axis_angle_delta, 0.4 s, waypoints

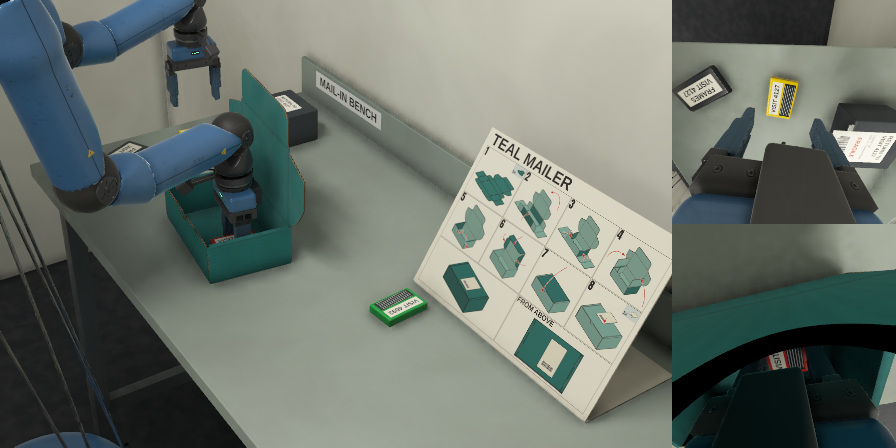R 444 -34 18, 0 0 -100, -4 -100 0, 54. L 524 393 110, 0 0 -100, 100 -5 0, 80. Base. Camera -95 -1494 1055, 38 75 -54, 89 -45 1

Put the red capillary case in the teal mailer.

right position: 0.0 -0.1 -0.1; rotation: -0.13 0.99 0.10 0.1; gripper: 8.0
left position: 0.0 0.0 0.0
base: 0.0 0.0 0.0
